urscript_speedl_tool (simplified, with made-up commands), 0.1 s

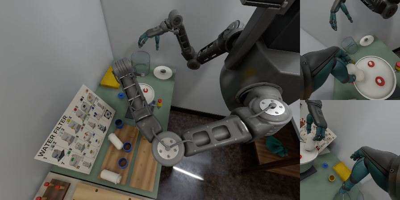R 11 524 774, -25 97 -4, -95 -25 -16, 96, tips 15 -12 123, 21 106 124, 4 106 125, -13 107 122. L -77 581 524, 0 100 -1, -6 -1 -100, 38, tips 15 -22 124, 24 -74 125, 6 -75 125, -10 -40 58. Base. Camera 1638, 3 82 57, 100 -3 0

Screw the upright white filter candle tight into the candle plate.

right: speedl(in_tool([0.000, 0.000, 0.000, 0.00, 0.00, 0.00]), a=5)
right: rq_move(0)
right: set_thumb([0.000, 0.000, 0.000])
right: set_index([0.000, 0.000, 0.000])
right: set_middle([0.000, 0.000, 0.000])
right: set_ring([0.000, 0.000, 0.000])
left: speedl(in_tool([0.004, -0.002, 0.001, 0.01, 0.02, 1.93]), a=5)
left: rq_move(193)
left: set_thumb([0.000, 0.000, 0.000])
left: set_index([0.000, 0.000, 0.000])
left: set_middle([0.000, 0.000, 0.000])
left: set_ring([0.000, 0.000, 0.000])
set_base([0.000, 0.000, 0.00])
